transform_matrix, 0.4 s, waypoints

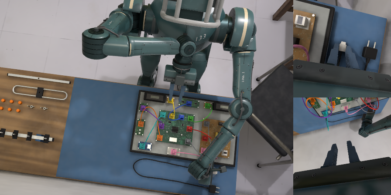R 358 -2 338, 72 0 -69, 1 100 0, 26. L 613 239 19, 0 50 -86, 100 -1 -1, 19. Base. Camera 603 -85 1420, -21 -2 -98, -14 99 1
right matrix: -0.694 0.009 0.720 0.358 0.008 1.000 -0.004 -0.002 -0.720 0.003 -0.694 0.338; gripper: 0.026
left matrix: 0.017 1.000 -0.003 0.613 0.864 -0.013 0.503 0.239 0.503 -0.011 -0.864 0.019; gripper: 0.019
base: 0.000 0.000 0.000

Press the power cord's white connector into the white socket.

left matrix: 0.007 1.000 -0.004 0.613 0.864 -0.005 0.504 0.239 0.504 -0.007 -0.864 0.024; gripper: 0.000
